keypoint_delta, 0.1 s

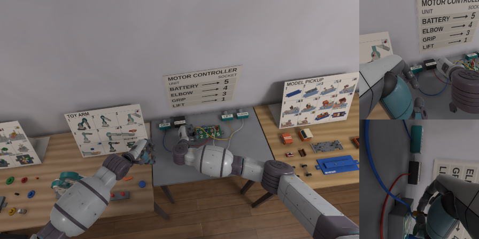R 19 1019 584, 72 49 49, -52 -9 85, 0, tips 23 44 133, 29 69 136, 9 55 79. L -199 897 384, 46 89 5, 11 0 -99, 10, tips 24 -36 133, 26 -80 135, 9 -54 93. Base. Camera 1077, -7 83 55, 100 8 0

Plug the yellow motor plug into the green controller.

R501505499500500500500500500t504517491i502483490m500500500 L500500500500500496499500505t500500500i500500500m500500500 B500500500
